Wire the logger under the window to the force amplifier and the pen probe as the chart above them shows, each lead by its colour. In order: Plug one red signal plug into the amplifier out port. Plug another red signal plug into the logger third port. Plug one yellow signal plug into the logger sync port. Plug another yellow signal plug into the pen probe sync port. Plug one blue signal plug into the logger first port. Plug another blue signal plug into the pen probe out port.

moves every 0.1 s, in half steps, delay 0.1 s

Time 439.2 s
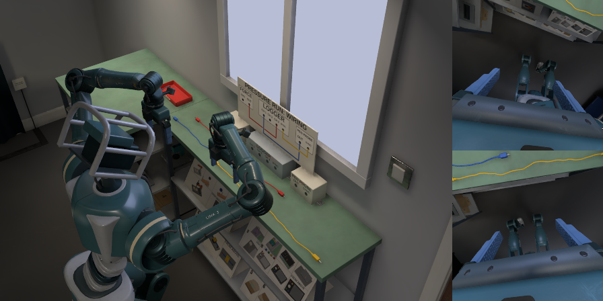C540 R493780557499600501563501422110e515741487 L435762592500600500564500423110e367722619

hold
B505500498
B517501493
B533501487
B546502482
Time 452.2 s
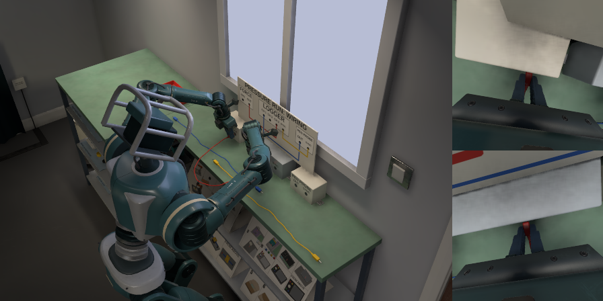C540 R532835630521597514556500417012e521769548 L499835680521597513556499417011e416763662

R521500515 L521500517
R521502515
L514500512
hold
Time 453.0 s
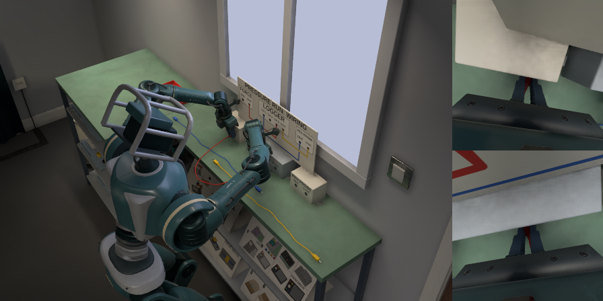C540 R533835630521597514556500417012e521770548 L500835681521597514556500417011e416763662

R497500496
hold
hold
R497500496498500500522 L498498498500500500522
hold
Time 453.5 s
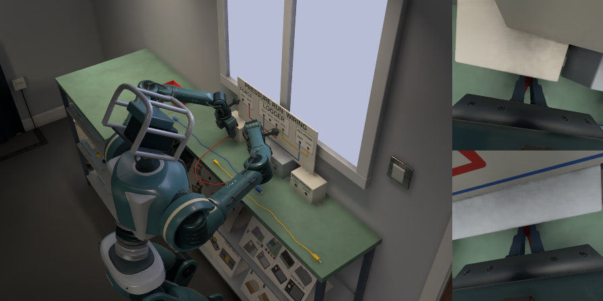C540 R533835630522596515556500417012e521769548 L500835681522597514556500417011e416763662

hold
hold
hold
hold
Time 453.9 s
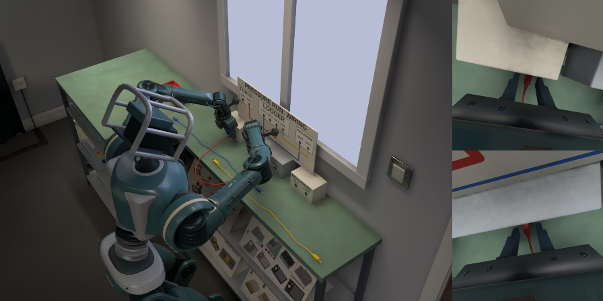C540 R533835630522597514556500417034e521769548 L500835680522597514556500417033e415763662

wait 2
R496494499 L495494497
R493486493500504500500 L491486495500496500500
R491474481500514500500 L484474491500486500500
R493466469500526500500 L481468485500474502500
R501468447500532500500 L480472477500468502500
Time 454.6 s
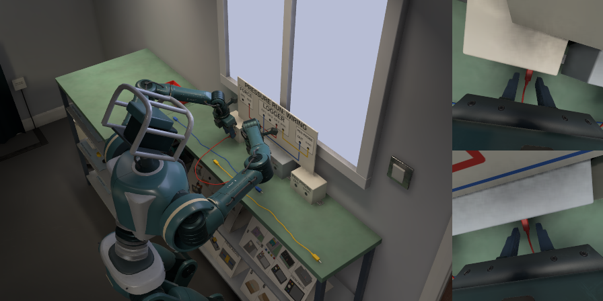C540 R531832628522597513552500415034e522767546 L498832679521597515560499420033e413761662

R513478425500536500500 L479478473500464500500e491480497
R528490404500538500500 L483488471500464500500e495480497
R537498394500538502500 L484496468498464500500
R540502390500536502500 L486502468498462502500
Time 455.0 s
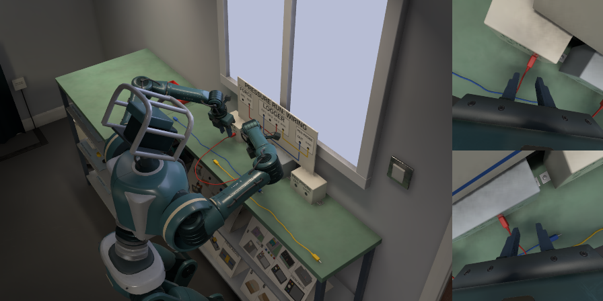C540 R534827613526596508529500404034e530759536 L494827674517596521578500437033e411757662

R540502390498536500500 L487502470500462502500
R540502390498538500500 L486502468500464500500
R540502392498538502500e526484416 L486502468500464500500
R540502392498538502500 L486500468500462500500
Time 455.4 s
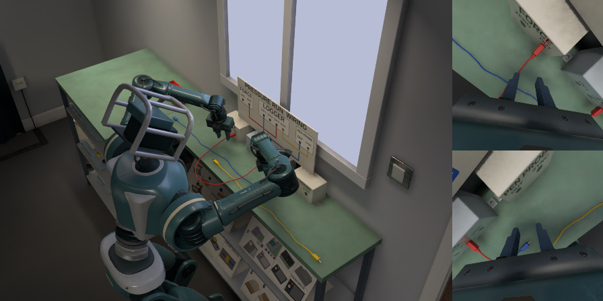C540 R542827590527596501502501400034e539756517 L491828667510597524592500461033e412756661

R538502392498538500500 L486500468498462500500
R538502390498536500500 L486502468498462500500
R538502392500536500500 L486502468500464502500e517488495
R538502392500538500500 L486502468500464502500e515488495
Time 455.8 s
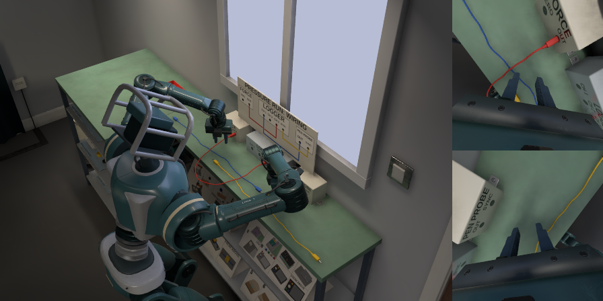C540 R552827564525597493471500404034e543754493 L487828659502597526600500492033e416754660

R538500392500538500500 L486500468500462500500e513492496
R538500392498536500500 L486502466498462500500e515494495
R539502394498536500500 L486500466498462500500
R539502394498538500500 L486500466500464502500
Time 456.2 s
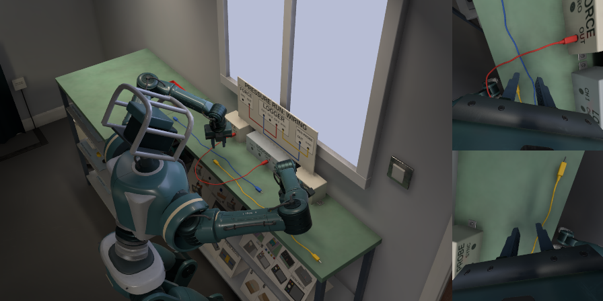C540 R560827541522597486446501416034e542756473 L485828652495597525598500519033e419752660

R537502394500536500500 L488502468500464500500
R534500403500536500500 L487502470500462500500
R530500414498536500500e478512445 L487502472500464500500
R522500437498530500500e484504464 L492500479500472502500
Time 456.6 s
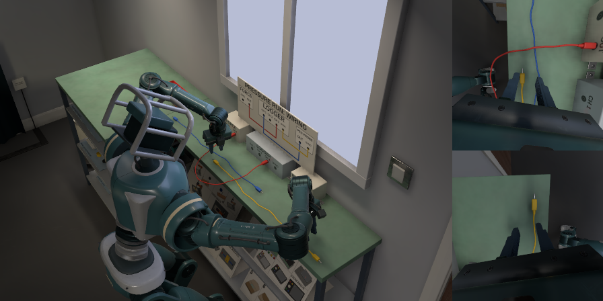C540 R567828521518597482428501431034e538759460 L482828646489597524591500542033e421752659

R514500463500520500500 L496500489498480500500
R507500483500510500500
L500500500500496500500
L500500500
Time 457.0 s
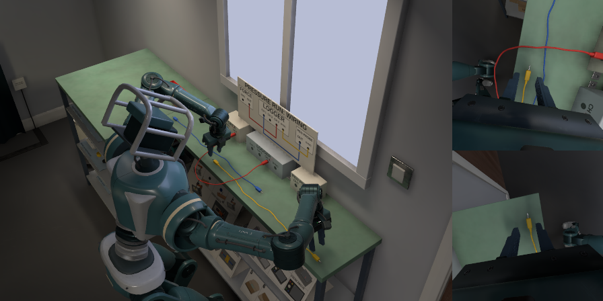C540 R570828511515597479417500444034e535760454 L481828643486597521583500556033e422752659

hold
hold
hold
R500506500 L502504500
R500514498500502500500 L504512499
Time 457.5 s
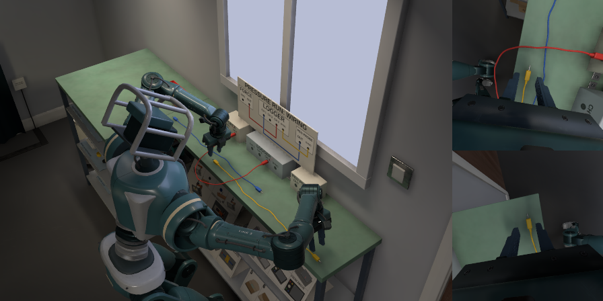C540 R570828511515597479417500444034e535760454 L481828643485597521583500556033e423752658

R500532498500504500500 L506530499
R500548498500504500500 L506548499
R500554498 L504554499
R500550498500502500500 L502550500
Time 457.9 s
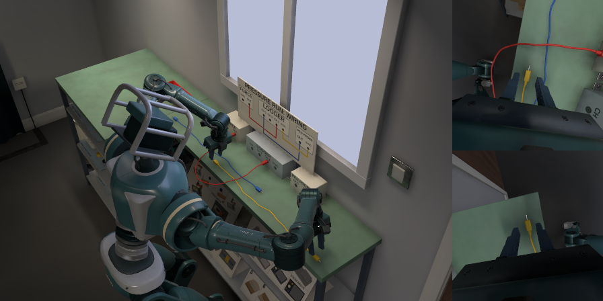C540 R570836511514597478416500446034e536763455 L482836643485597521583500556033e426756659

R500536500 L500536500e508512501
R500522500e502518502 L500522500e506504499
R500510500 L500510500
hold
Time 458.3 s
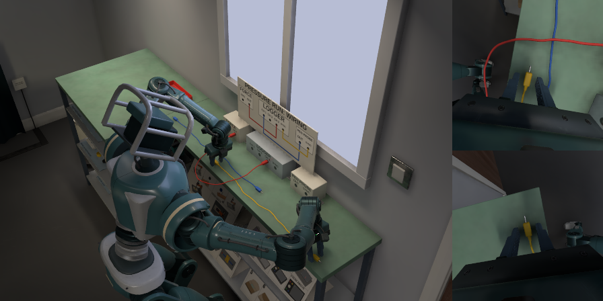C540 R570842511514597478416500446034e537766456 L482842643485597522583500556033e428758659

hold
R500504498500500500466 L500502500498500500466
R500502498
hold
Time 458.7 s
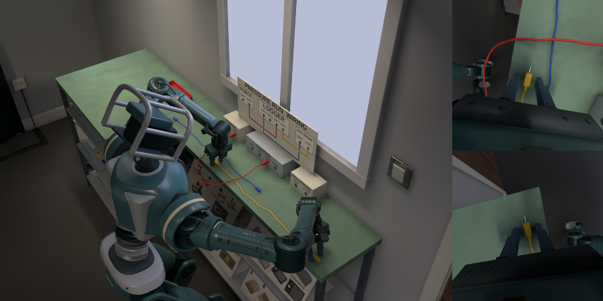C540 R570842511514597478416501446029e537766456 L482842643486597521583500556024e428758659

hold
hold
hold
hold
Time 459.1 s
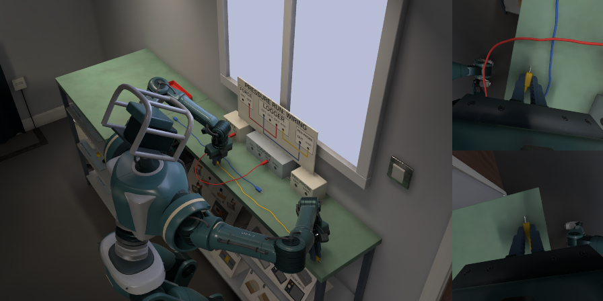C540 R570842511514597478416500446012e537766456 L482842643486597521583500556012e427758659

hold
R500494500 L498492500
R500482500500496500500 L498482498500504500500
R498464502500486500500 L502464498502514500500
R495450507500476500500 L505450495502524500500
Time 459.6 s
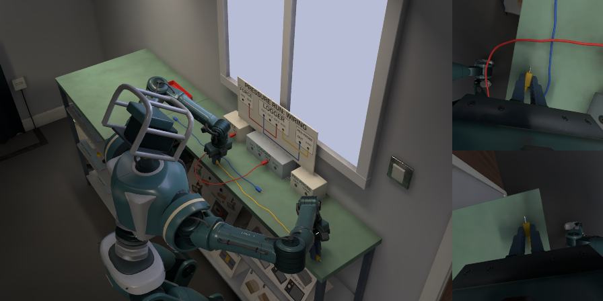C540 R570840511515597479417500444012e537765455 L482840643486597521584500554012e427757659

R491446520500468500500 L514446487500532500500
R490450534498464500500 L525450481500536500500
R488462549498464500500 L534464476500536500500
R484478558500464500500 L544478470500536500500
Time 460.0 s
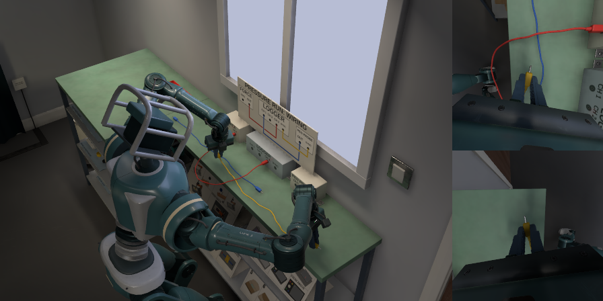C540 R568828518520596483435500424012e536762456 L487828639492597525595500530012e427751657

R484490562500462500500 L548490469500536500500e540488483
R484498562500462502500 L548496469500536500500
R485500564500464502500 L548500469500536500500
R485500564502464500500 L547502468500536498500
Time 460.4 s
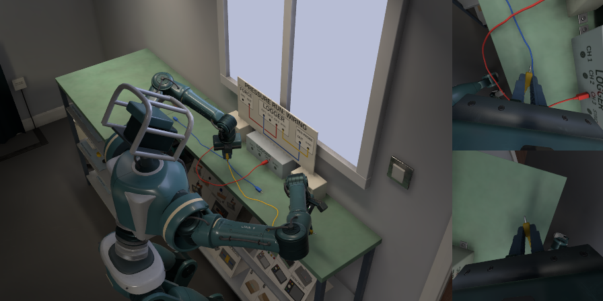C540 R564827531523597489459499409012e540759464 L497827632499597526600501503012e436750653

R485500564502464500500e511490543 L547500468500536498500
R485502564500462500500e510486547 L547500468500538500500
R485500564500462500500 L549500469500538500500
R484500562500464500500 L549500469500536498500
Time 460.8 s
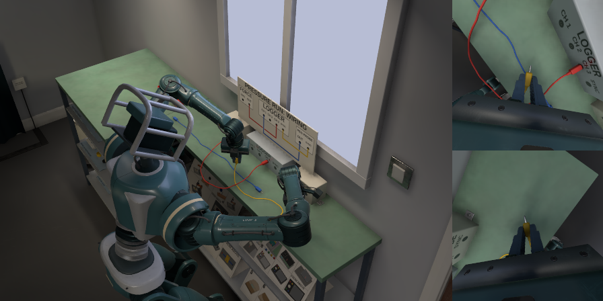C540 R561827545526597496486499401012e542757474 L508827625506597525597501475012e444751649

R483500564502464500500 L547500468500536498500
R483500564500464500500 L547502468500536500500
R483500564500462500500 L549500467500536500500
R484500562500462500500 L547500468500536498500e529502479
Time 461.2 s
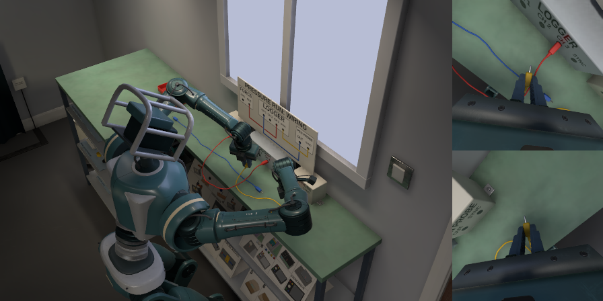C540 R557827559526597503513499401012e544757484 L518827618512597523587501450012e451753645

R484502562502462502500 L547502468500538498500
R488504561502464500500 L548504471500538500500
R497516555500464500500 L548514482500536500500
R508524549500464500500 L546524494500534498500
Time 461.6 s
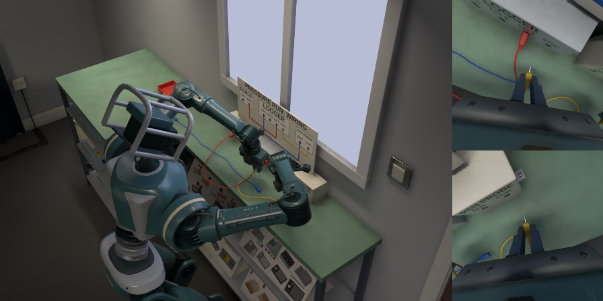C540 R555828572524597510540499408012e544759493 L528829612518597519570501429012e457755641

R519530537500468500500 L538530506500530498500
R520528523502476500500 L528528511500524498500
R517522513502486500500 L520522511500514500500
R511512506 L511514506
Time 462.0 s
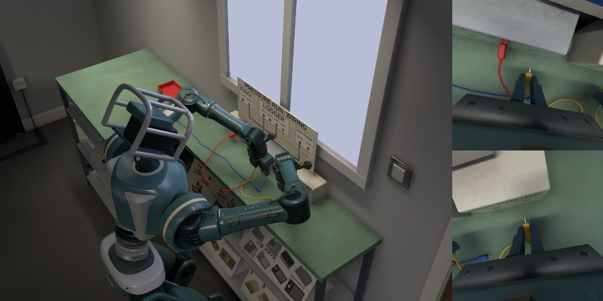C540 R558834577521597514555500417012e545762496 L534834614521597515557500418012e459759640

R505506503 L505506503
L500502502500500498500
hold
hold
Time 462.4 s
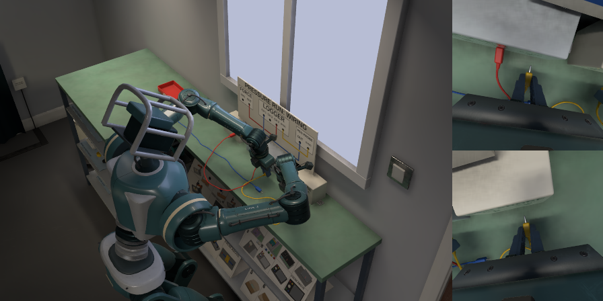C540 R559835578522597515556500417012e545763497 L535835614522597514556500417012e459761640

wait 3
R510500496 L503500506
R517500493 L506498511
R520500497 L509500515
R518500501 L508500513
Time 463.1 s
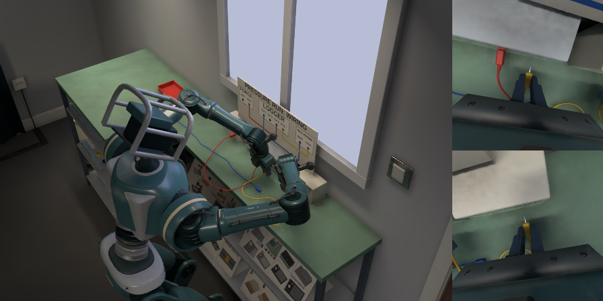C540 R561835577522597515556500417012e545763496 L536835616522597514556500417012e459761640

R515500506 L510500510
R513500506 L512498508
R511498506 L511500506
R509498507 L511500506
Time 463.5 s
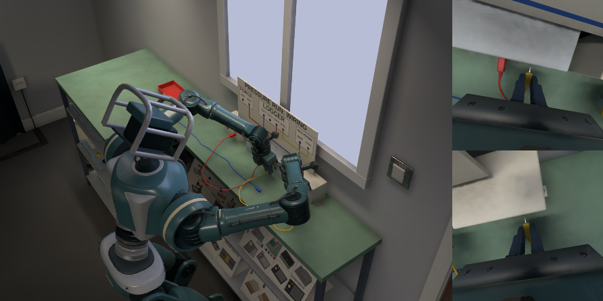C540 R564835578521597515556500417012e545764497 L538835618522597514556500417012e460762640

R510500508 L509500507
R514500508 L511498506
L511498506
L509498505
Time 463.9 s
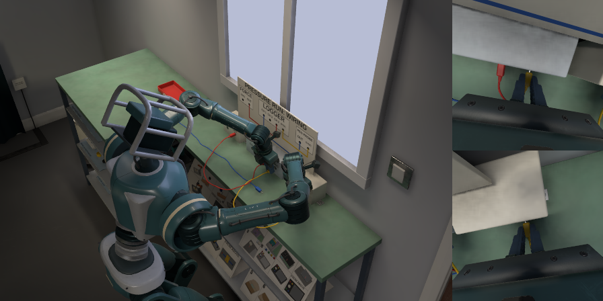C540 R566835579521597514556500417012e545765499 L539835619521597514556500417012e461763639

hold
hold
R509500505 L509498505
R516500509 L516498509
R520500513 L520500513
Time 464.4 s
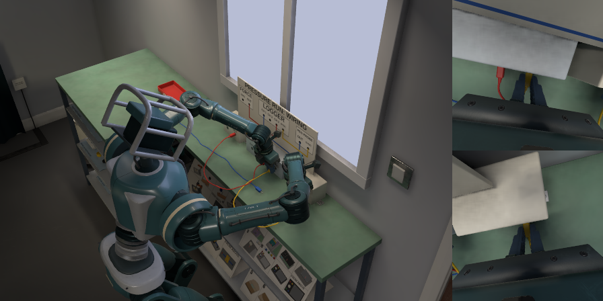C540 R567835580521597514556500417012e545765500 L540835620520597514556500417012e461763639

R523500514 L523500514
L520500513
hold
hold
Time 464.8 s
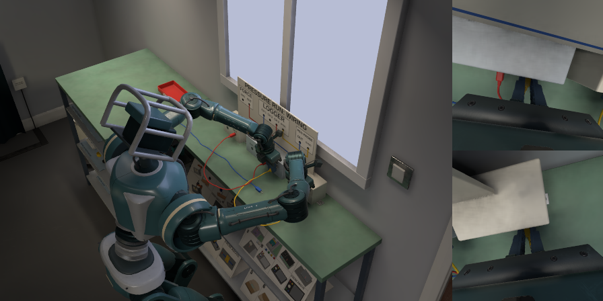C540 R568835580520597513556500417012e545765501 L541835620520597514556500417012e462764638

R505500503e499490496 L507500503
R497500496 L497500496
R495500497 L495500497
hold
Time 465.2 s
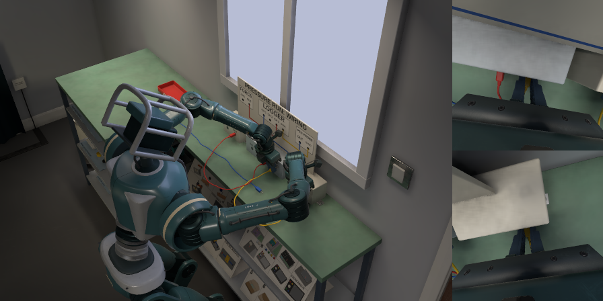C540 R568835580521597515556500417012e545764500 L541835620522597514556500417012e461763639

L497498496
hold
R495500497498500500522 L497498496500500500522
hold
R498498498
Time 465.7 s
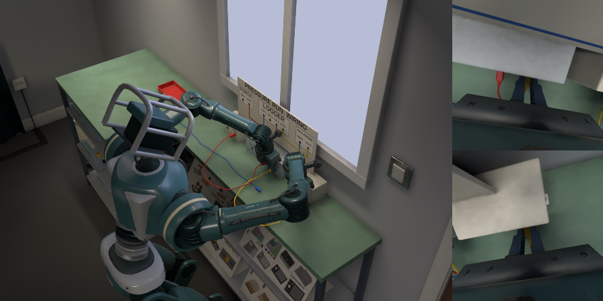C540 R567835580522597515556500417017e545764500 L541835620522596515556500417012e461763639

hold
hold
hold
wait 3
R498494498 L496494499
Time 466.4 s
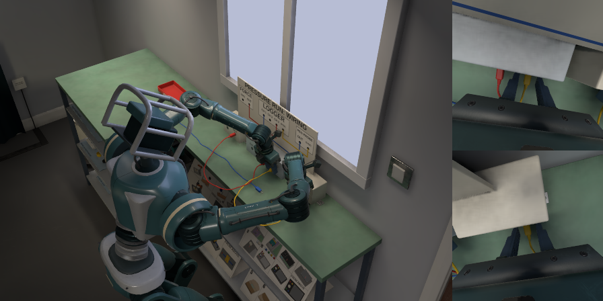C540 R567835580522597514556500417034e545764500 L541835620522596515556500417034e461763639

R493486495500502500500 L491486497500498502500
R486476492500510500500 L483476497500488500500
R480470489500520500500 L474468500500480500500
R477470494500526500500 L457470520500474500500
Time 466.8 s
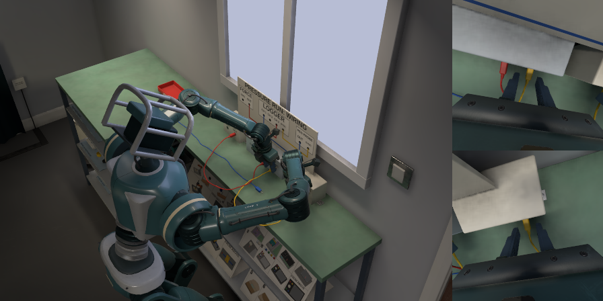C540 R564830578523597513549500413034e544761498 L537830620520597516562500422034e459759640

R474476500500528500500 L444476538500472500500e458470529
R473486507500528500500 L433488558500470502500
R473494511500528500500 L427496571498470502500
R474500515500530500500 L424500580498470500500
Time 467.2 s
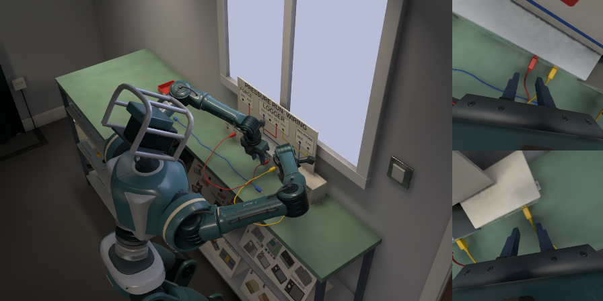C540 R559826579525597508530500405034e543758501 L523827631516597520578500437034e447755648

R472502517500530500500 L424502580500470500500
R472502515500528500500 L424500578500470502500
R474500515500528500500 L426500578500470502500e430494528
R474500515500530500500 L426502580500470500500
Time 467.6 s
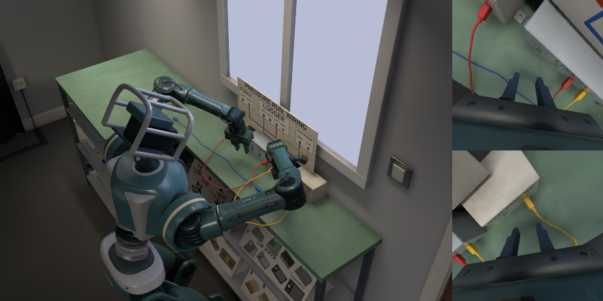C540 R553827583526597502509500400034e542757508 L507827648511597523590500456034e431754657

R474500515500530500500 L426500580500470500500
R472502515500528500500 L424500580500470502500
R472502515500528500500 L424500578500470502500
R472502515500528500500 L424502578500470500500
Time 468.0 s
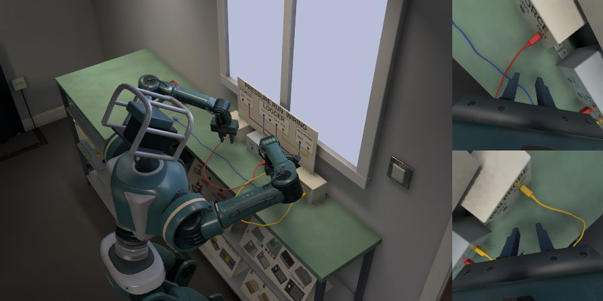C540 R547827586526597497487500401034e540757515 L491827665506597525597500477034e415756661

R474500515500528500500 L426502578500470500500
R472500517500530500500e485494533 L426500580500470502500e438508503
R472500517500530500500 L426500580500470502500e441506500
R472500515500528500500 L424500580502470500500e445512499
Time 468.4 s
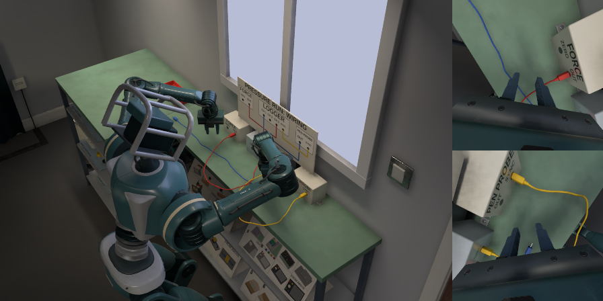C540 R541827590524597491465500406034e537756522 L474827682500597525600500500034e401759662

R474502515500528500500 L424500580502470500500
R472502515500528500500 L426502578500470500500e453526498
R472500517500530500500 L426502580500470500500e459526497
R472500515500530500500 L424500580500470502500
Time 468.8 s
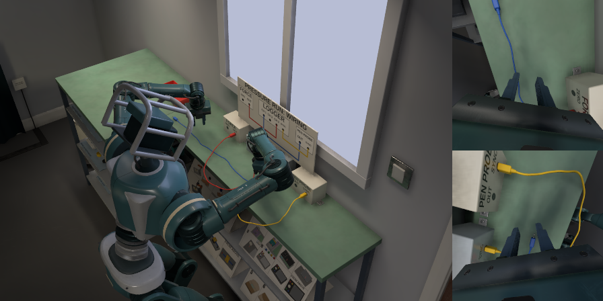C540 R535827593522597486446500416034e534757528 L458828699495597525598500522034e390764662

R472500515500528500500 L424498580500470502500
R472500517500528500500 L426500578500470500500
R472500517500528498500 L426502578502470500500
R474502515500530498500 L431502573502470500500
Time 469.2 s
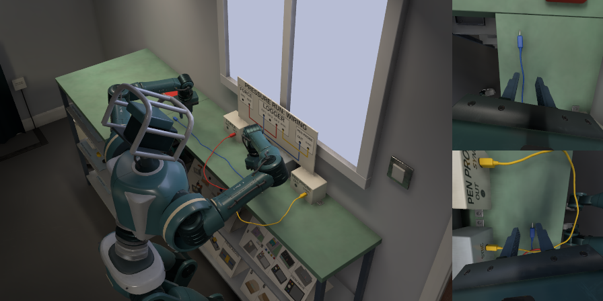C540 R530827596519597482431500428034e532758532 L444828714490597523591500541034e387766661

R478502512502528500500 L441500561500472502500
R483500509502522500500 L459500544500478502500
R490500504500514500500 L476498526502484500500
R496500501500506500500 L490500512502492500500
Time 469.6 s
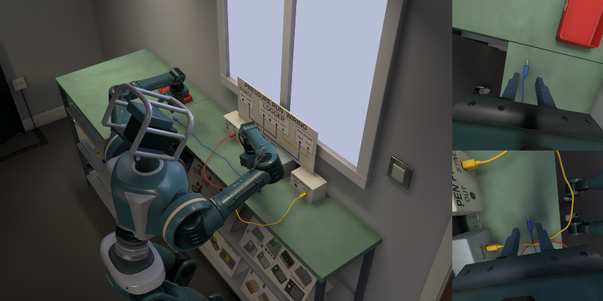C540 R525827598516597479419500441034e529758537 L432828725485597521582501557034e387767661

R498500500500502500500 L496500503
L500500500
hold
hold
R500506502 L500506500
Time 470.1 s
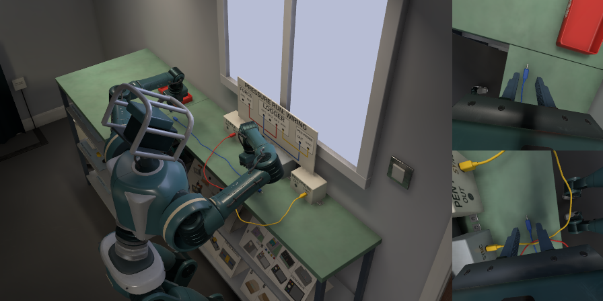C540 R525827598515597479418500443034e529759537 L431828726485597521581500559034e387767661

R500514502 L500514498
R500532502500498500500 L498534498500498500500
R500548502 L496550499
R500556500500498502500 L498556500
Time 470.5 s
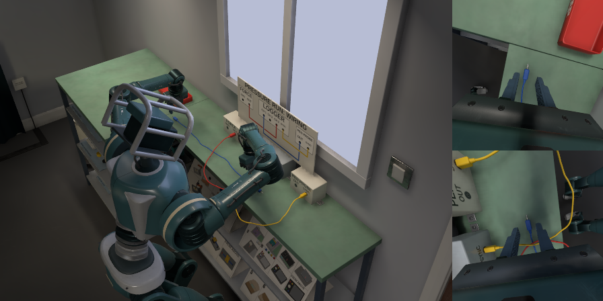C540 R525831599515597479418500442034e529760538 L431831726485597521581500559034e387768662

R500552500 L500550500e511504502
R500538500 L500536500
R498522500 L500522500
R500510500
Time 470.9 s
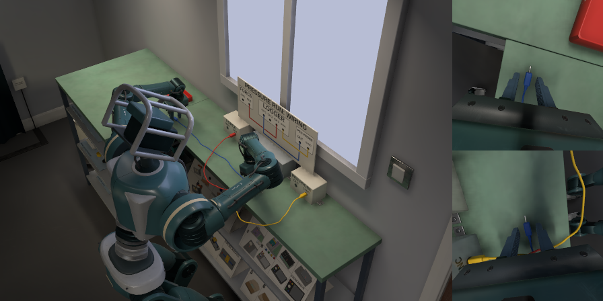C540 R525842599515597479419500442034e529767539 L431842726484596521580500559034e389769662

R500504500
L500506500
hold
R500504500500500500466 L500506500498500500466
R500502500 L500504500
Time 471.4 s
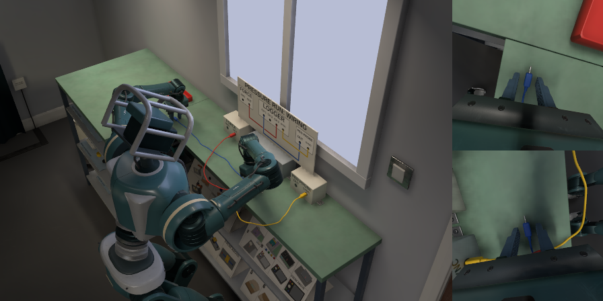C540 R525842599515597479419500442034e529767539 L431842726484596521580500559032e389769662

L502502502
hold
L500500500
hold
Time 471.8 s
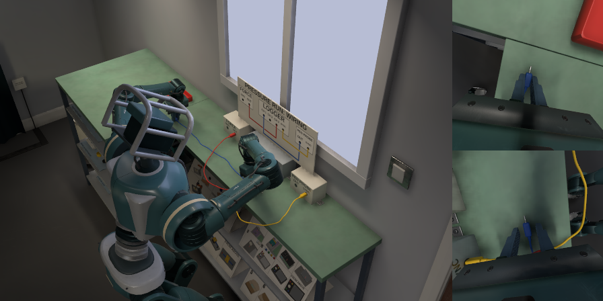C540 R525842599515597479419500442033e529767539 L431842726484597520580501559012e390769662

hold
hold
hold
R500492500500498500500 L500492500
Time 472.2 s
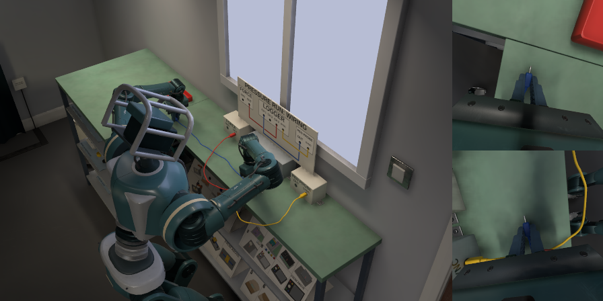C540 R525842599515597479419500442012e529767539 L431842726484597521580500559012e389769662

R500480498500496500500 L500480498500504500500
R500462498500486500500 L503462493502514500500
R501450496500476500500 L508450486502524500500
R507446493500470500500 L525446469500532500500
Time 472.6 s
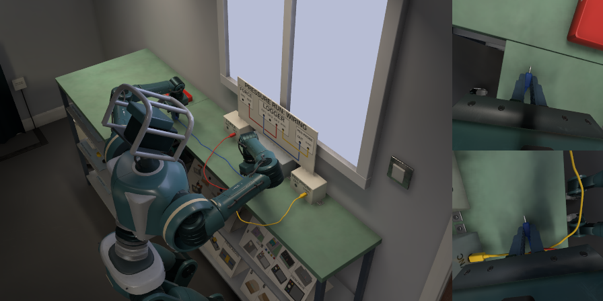C540 R525837598516597480423500436012e529763537 L431837725486596522584500554012e385768661

R510450490498468500500 L542448450500536500500
R516462489498466500500 L559462433500538500500
R518478487500464500500 L570478423498538500500
R522492486500464500500 L576492420498538500500
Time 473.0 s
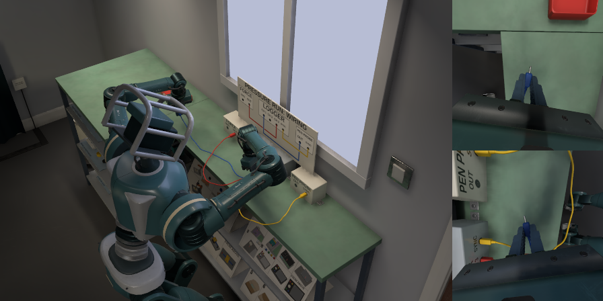C540 R527828597520597484439500421012e531758534 L440828716492596525595499533012e382767660

R522498488500464500500 L577498418498538500500e521484504
R522500488500466500500 L575502418500536500500
R520500488500466500500 L575500418500536500500
R520500488500464500500 L575502416498538500500
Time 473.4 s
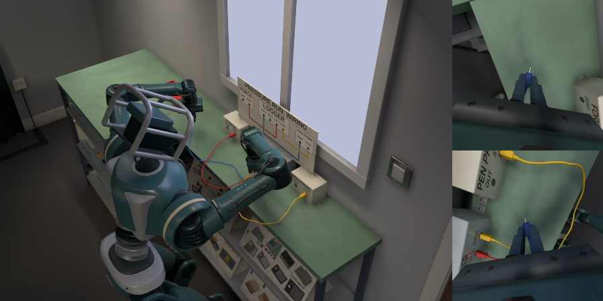C540 R532827593524597491465500406012e535757526 L458827696499596527600500502012e387764661

R520500488500464500500e513492469 L575502418498538500500
R522500486498466500500e513492467 L575500418500536498500
R520500486498464500500e513498469 L577500416500536498500
R520500488500464502500e513498467 L575502416500538500500
